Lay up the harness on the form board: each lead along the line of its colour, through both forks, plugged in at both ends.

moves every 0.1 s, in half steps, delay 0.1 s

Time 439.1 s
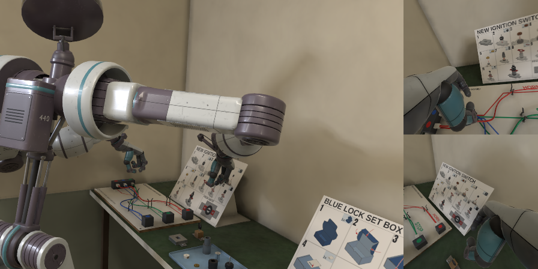C510 R523618643470595511554508584009t524537633i526579635m509554593e542532505 L431635735521597484441500419006t524461634i526423636m509445593e299611684

L501502497502504506500
L502504495505506511500
L504506494504508515500
L507508491505510522500
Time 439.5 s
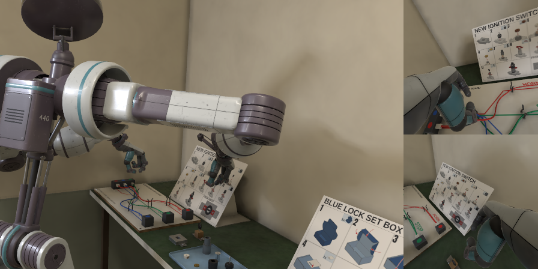C510 R522618643470595511554508584009t524537633i526579635m509554593e542532505 L431636734511598486437496422006t524461634i526423636m509445593e301610686

L507508491506512524500
L506510489506512524500
L504512489508510525500
L504510489508510525500
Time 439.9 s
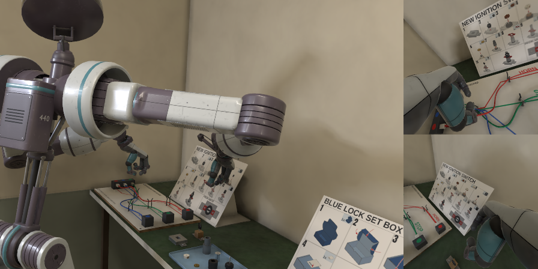C510 R522618643470595511554508584009t524537633i526579635m509554593e542532505 L431638732492599492432489427006t524461634i526423636m509445593e308607691

L506510489508510525500
L506510489508510525500
L505512487510510524500
L503512488509508522500
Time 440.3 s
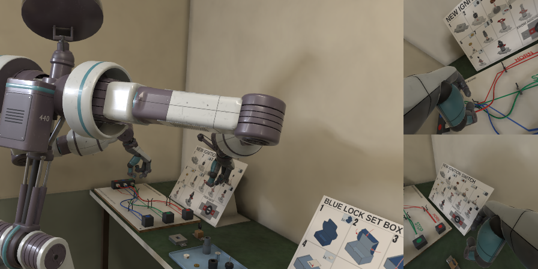C510 R522618643470595511554508584009t524537633i526579635m509554593e542532505 L431640730477597499430482431006t524461634i526423636m509445593e315605694

L503512488509508522500e531488517
L506512489512508523500
L506514489512508523500
L503514488511506521500
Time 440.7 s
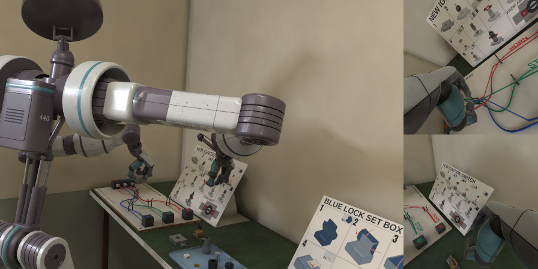C510 R522618643470595511554508584009t524537633i526579635m509554593e542532505 L431643728461592508430476433006t524461634i526423636m509445593e322603697

L503514488511506521500
L503514488511506521500
L502514490509504516500
L501514493507504512500
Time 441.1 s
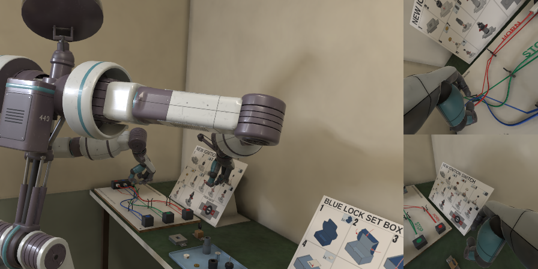C510 R522618643470595511554508584009t524537633i526579635m509554593e542532505 L431646726449584517431471434006t524461634i526423636m509445593e328603698

L496520500
L490528502
L485532504
L483528505
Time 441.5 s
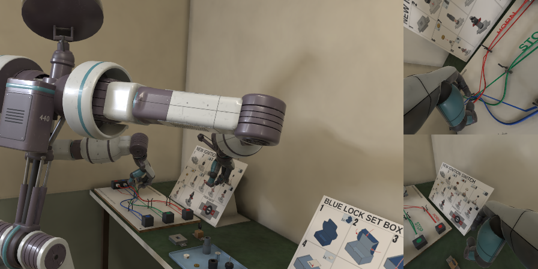C510 R522618643470595511554508584009t524537633i526579635m509554593e542532505 L430651727446582519431471434006t524461634i526423636m509445593e327604697

L485524504
L489518505
L494512502
hold
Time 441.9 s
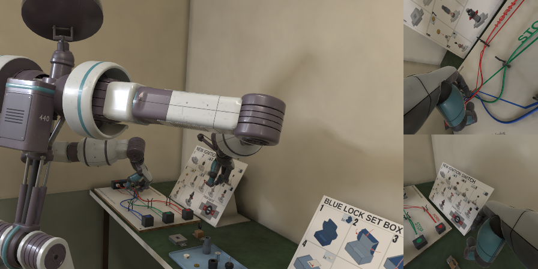C510 R522618643470595511554508584009t524537633i526579635m509554593e542532505 L427655727447582519431471434006t524461634i526423636m509445593e324605696

hold
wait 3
Le503524481
L499498503e507544465
Le509548459
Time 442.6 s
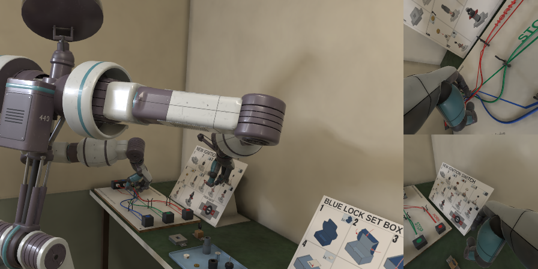C510 R522618643470595510554508584009t524537633i526579635m509554593e542532505 L427655728447583519431470434006t524461634i526423636m509445593e325610692

Le510544458
L500502500503500501500e511542460
Le507526475
hold
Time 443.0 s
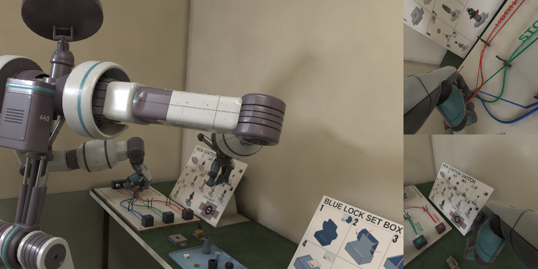C510 R522618643470595511554508584009t524537633i526579635m509554593e542532505 L427655727447582519431471434006t524461634i526423636m509445593e327618685

hold
hold
hold
Li500501500
